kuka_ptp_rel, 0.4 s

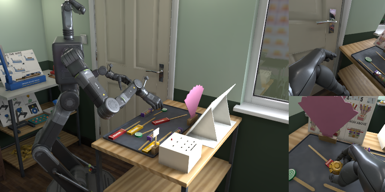R joints 33 29 -52 104 2 -79 111, 527 -135 106, 38 37 -85, 68 -73 -1, 24, tips 15 19 124, 15 72 125, 6 45 64, -10 42 57, -22 41 52. L joints -20 14 9 132 26 -53 45, 382 224 140, 41 -58 -70, -87 -49 -10, 96, tips 15 12 123, 21 -106 124, 4 -106 125, -13 -107 122, -28 -104 102. Torso joints 381. Base. Camera 60 -1696 789, 22 91 -35, 97 -23 2

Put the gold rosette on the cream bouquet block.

R: PTP_REL {A1 -2.28, A2 8.73, A3 6.97, A4 4.90, A5 4.62, A6 -4.74, A7 2.38}
R: GRIP(8.7)
L: PTP_REL {A1 0.03, A2 0.01, A3 0.01, A4 0.06, A5 -0.01, A6 -0.08, A7 0.03}
